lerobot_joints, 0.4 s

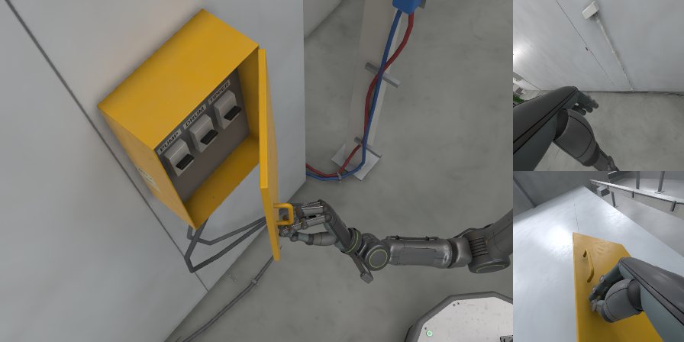R joints 3 1 112 46 22 -16, 636 -292 1084, 99 7 14, -9 -51 86, 0, tips 18 50 147, 29 60 149, 7 60 149, -12 49 72, -25 48 65. L joints 44 56 97 54 -100 17, 689 496 1149, 0 0 -100, -100 0 0, 114, tips 18 13 147, 25 -124 148, 5 -124 149, -15 -125 145, -33 -123 122. Torso joints 748. Camera 631 138 2282, 5 -44 -90, -99 7 -9
{"right_j1.pos": 2.6, "right_j2.pos": 0.5, "right_j3.pos": 112.4, "right_j4.pos": 45.6, "right_j5.pos": 22.2, "right_j6.pos": -15.9, "right_grip.pos": 0, "right_thumb_x.pos": 18.4, "right_thumb_y.pos": 49.5, "right_thumb_z.pos": 147.1, "right_index_x.pos": 28.6, "right_index_y.pos": 60.3, "right_index_z.pos": 149.0, "right_middle_x.pos": 6.8, "right_middle_y.pos": 59.8, "right_middle_z.pos": 148.5, "right_ring_x.pos": -11.9, "right_ring_y.pos": 49.1, "right_ring_z.pos": 71.7, "right_little_x.pos": -25.4, "right_little_y.pos": 48.1, "right_little_z.pos": 65.1, "left_j1.pos": 44.5, "left_j2.pos": 56.3, "left_j3.pos": 96.8, "left_j4.pos": 53.6, "left_j5.pos": -100.1, "left_j6.pos": 17.5, "left_grip.pos": 100, "left_thumb_x.pos": 17.9, "left_thumb_y.pos": 12.6, "left_thumb_z.pos": 147.0, "left_index_x.pos": 25.1, "left_index_y.pos": -124.1, "left_index_z.pos": 148.4, "left_middle_x.pos": 4.8, "left_middle_y.pos": -124.5, "left_middle_z.pos": 149.1, "left_ring_x.pos": -14.9, "left_ring_y.pos": -125.3, "left_ring_z.pos": 144.6, "left_little_x.pos": -33.4, "left_little_y.pos": -122.9, "left_little_z.pos": 122.4, "t1.pos": 748.2}

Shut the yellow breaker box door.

{"right_j1.pos": 17.6, "right_j2.pos": 2.7, "right_j3.pos": 96.4, "right_j4.pos": 65.6, "right_j5.pos": 32.6, "right_j6.pos": -41.8, "right_grip.pos": 0, "right_thumb_x.pos": 22.9, "right_thumb_y.pos": 84.3, "right_thumb_z.pos": 129.2, "right_index_x.pos": 23.4, "right_index_y.pos": 42.4, "right_index_z.pos": 140.5, "right_middle_x.pos": 5.9, "right_middle_y.pos": 43.3, "right_middle_z.pos": 138.4, "right_ring_x.pos": -11.9, "right_ring_y.pos": 50.2, "right_ring_z.pos": 68.3, "right_little_x.pos": -25.5, "right_little_y.pos": 49.1, "right_little_z.pos": 62.6, "left_j1.pos": 44.5, "left_j2.pos": 56.4, "left_j3.pos": 96.9, "left_j4.pos": 53.7, "left_j5.pos": -100.1, "left_j6.pos": 17.6, "left_grip.pos": 100, "left_thumb_x.pos": 17.9, "left_thumb_y.pos": 12.6, "left_thumb_z.pos": 147.0, "left_index_x.pos": 25.1, "left_index_y.pos": -124.1, "left_index_z.pos": 148.4, "left_middle_x.pos": 4.8, "left_middle_y.pos": -124.5, "left_middle_z.pos": 149.1, "left_ring_x.pos": -14.9, "left_ring_y.pos": -125.3, "left_ring_z.pos": 144.6, "left_little_x.pos": -33.4, "left_little_y.pos": -122.9, "left_little_z.pos": 122.4, "t1.pos": 748.2}
